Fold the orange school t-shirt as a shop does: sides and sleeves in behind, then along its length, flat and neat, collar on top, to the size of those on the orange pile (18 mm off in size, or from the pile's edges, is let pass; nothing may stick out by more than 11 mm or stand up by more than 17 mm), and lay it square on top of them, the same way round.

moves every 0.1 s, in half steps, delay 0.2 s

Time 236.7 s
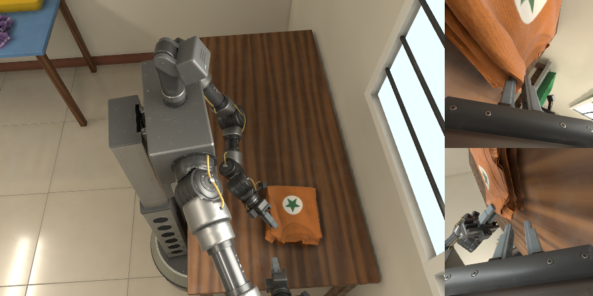C557 R531839342495547588502588453020e508743274 L534839375561558445543418462012e496804480

hold
hold
hold
L499492503
L500486504500500500506
L501480506
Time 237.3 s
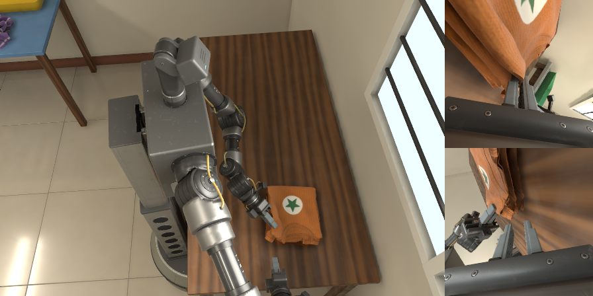C557 R531839342495547588502588453020e508743274 L534839375561558445543418462005e496804480

L499476507
L500474509
L500474509
L499474507
L498476505
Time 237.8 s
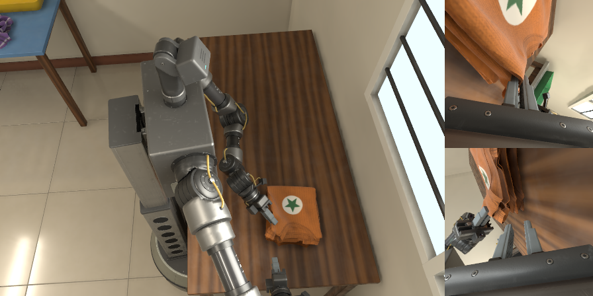C557 R531839342495547588502588453020e508743274 L534833377561558445543418462005e497803482

L499480507
L501484506
L501490502
L500496500
hold
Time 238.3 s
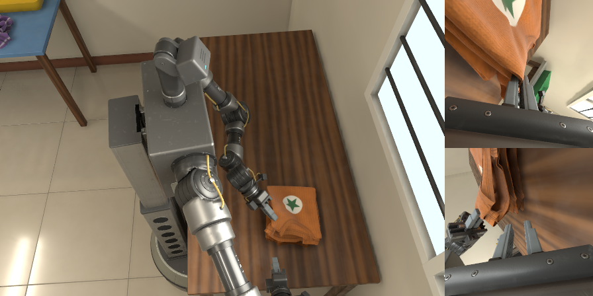C557 R531839342495547588502588453020e508743274 L534828378561558445543418462005e499802483

hold
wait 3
R501494513507504510500
R501488526514508522500
R501486530516510526500
R502486530513510525500
